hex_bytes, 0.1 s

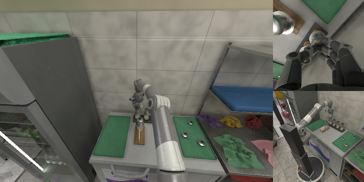R 16 708 816, -2 100 8, -51 -8 86, 12, tips 0 -15 174, 30 14 177, 0 20 179, -30 13 177. Base. Camera 901, 0 53 84, 100 0 0

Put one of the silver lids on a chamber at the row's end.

800800800800800800E748007E77FF80081480080081F802800814800800800800
